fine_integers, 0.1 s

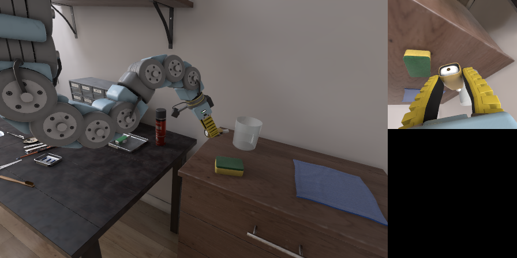R 514 242 218, 51 12 -85, -23 97 0, 37. Base. Camera 364 -373 514, 12 90 -42, 99 -10 8
51394,24174,21828,-3001,25795,830,3687,0,0,0

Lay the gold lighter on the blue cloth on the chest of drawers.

55816,21344,22128,-2426,25761,691,3012,-15,-1,0
